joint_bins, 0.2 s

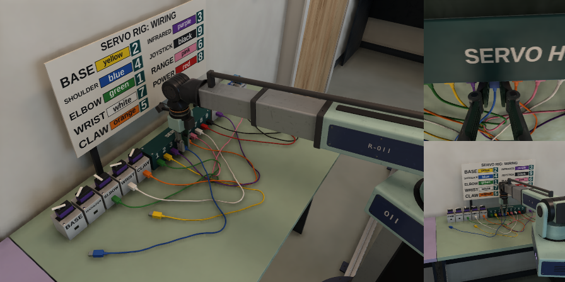R joints 69 83 151 151 0 -86 3, 323 -691 840, -1 5 -100, -95 -32 0, 15. Torso joints 672. Base. Camera 752 72 1608, -44 -62 -65, -82 58 1

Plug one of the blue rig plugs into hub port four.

128 128 131 131 128 128 128 0 128 128 128 128
